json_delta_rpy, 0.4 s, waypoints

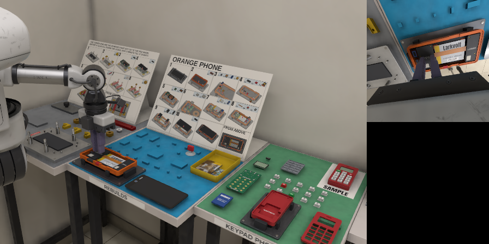R 608 129 51, 0 -1 -100, 0 -100 1, 14. Base. Camera -25 -634 550, 75 53 -39, 59 -81 3

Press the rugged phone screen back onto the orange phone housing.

{"arm": {"position": {"x": -2.8, "y": -38.1, "z": 22.5}, "rotation": {"roll": 0.0, "pitch": 0.0, "yaw": -12.8}, "grip": 0.49}, "base": {"forward": 0.0, "left": -0.2, "turn_left": 0.0}}
